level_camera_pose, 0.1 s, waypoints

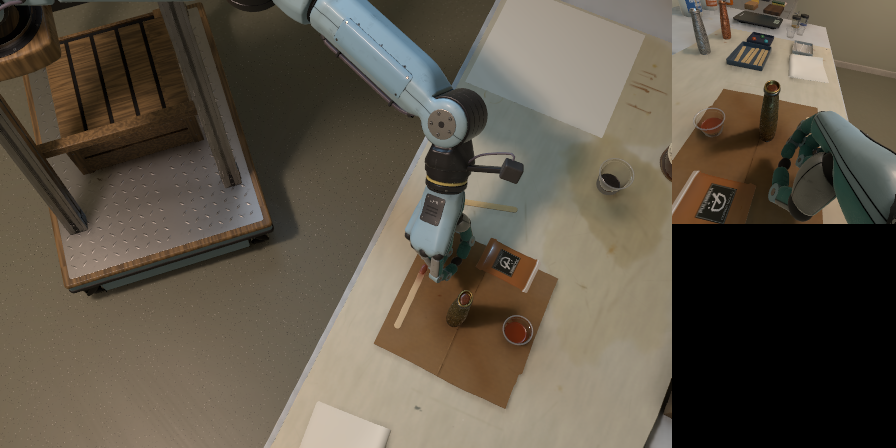R 166 1061 342, 36 89 -27, -60 0 -80, 5, tips 18 31 106, 18 60 108, 6 43 68, -10 41 61, -21 40 55. Camera 1098, -2 93 36, 100 2 0
R542765336536589473440500420005t500500500i500500500m500500500r500500500l500500500

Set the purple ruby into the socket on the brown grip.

R542758336536589473440500420003t500502499i501497499r500499500l501500501
